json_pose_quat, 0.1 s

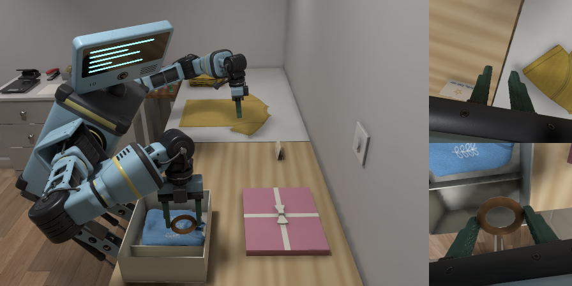R 435 -483 951, 1 -18 -98, 99 11 -1, 67. L 590 182 940, 7 -10 -99, 0 99 -10, 26. Base. Camera 569 -1177 1581, -6 87 -50, 100 4 -4
{"right": {"position": [0.435, -0.483, 0.951], "rotation": [0.066, 0.666, 0.741, -0.063], "gripper": 0.067}, "left": {"position": [0.590, 0.182, 0.940], "rotation": [0.034, -0.004, 0.998, -0.050], "gripper": 0.026}, "base": [0.000, 0.000, 0.000]}

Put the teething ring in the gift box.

{"right": {"position": [0.416, -0.499, 0.928], "rotation": [0.063, 0.694, 0.714, -0.065], "gripper": 0.063}}
